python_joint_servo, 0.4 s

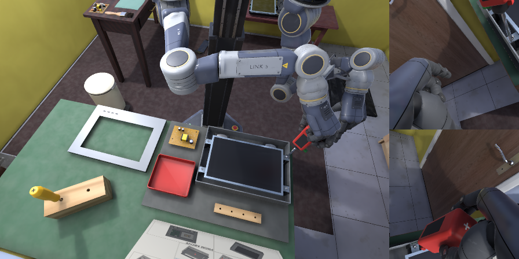R joints -16 91 -79 70 62 -73 47, 449 240 1073, -2 3 -100, 76 65 1, 35, tips 15 20 124, 24 71 125, 6 70 125, -10 43 56, -22 42 51. L joints 51 19 3 124 31 -115 -33, 342 391 975, 0 0 -100, -100 0 0, 72, tips 15 12 123, 15 -106 123, 6 -44 74, -10 -40 66, -21 -39 60. Torso joints 600. Base. Camera 760 -86 1576, -52 -3 -86, -8 100 1
right.servo_j([-0.273, 1.584, -1.381, 1.230, 1.076, -1.268, 0.829])
right.gripper.move(0.035)
right.move_thumb(0.015, 0.020, 0.124)
right.move_index(0.024, 0.071, 0.125)
right.move_middle(0.006, 0.070, 0.125)
right.move_ring(-0.010, 0.043, 0.056)
right.move_little(-0.022, 0.042, 0.051)
left.servo_j([0.884, 0.327, 0.045, 2.158, 0.539, -2.001, -0.575])
left.gripper.move(0.072)
left.move_thumb(0.015, 0.012, 0.123)
left.move_index(0.015, -0.106, 0.123)
left.move_middle(0.006, -0.044, 0.074)
left.move_ring(-0.010, -0.040, 0.066)
left.move_little(-0.021, -0.039, 0.060)
torso.move(0.600)
base.move(0.000, 0.000, 0.000)

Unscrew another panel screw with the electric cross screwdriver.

right.servo_j([-0.273, 1.573, -1.391, 1.232, 1.069, -1.262, 0.832])
right.gripper.move(0.021)
right.move_thumb(0.019, 0.059, 0.109)
right.move_index(0.021, 0.052, 0.120)
right.move_middle(0.005, 0.051, 0.117)
right.move_little(-0.021, 0.041, 0.051)
left.servo_j([0.884, 0.328, 0.045, 2.156, 0.539, -2.001, -0.575])
left.move_thumb(0.015, 0.013, 0.123)
left.move_index(0.015, -0.106, 0.124)
left.move_ring(-0.010, -0.040, 0.067)
